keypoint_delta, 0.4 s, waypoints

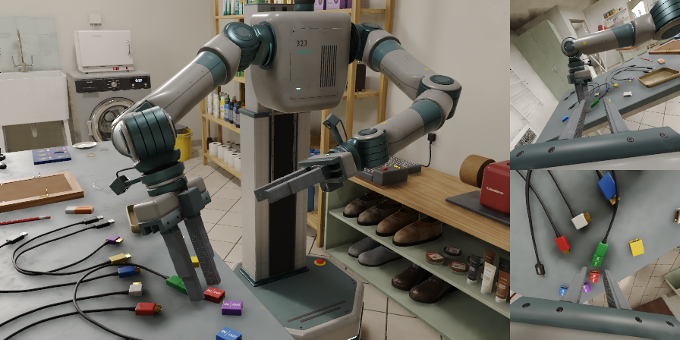R -85 399 626, 31 94 -15, 43 0 90, 40. L 21 300 777, -85 21 -48, -41 30 86, 40. Camera 418, 0 31 95, 100 1 0

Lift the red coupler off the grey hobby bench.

R501503500516499535482500463 L500500500
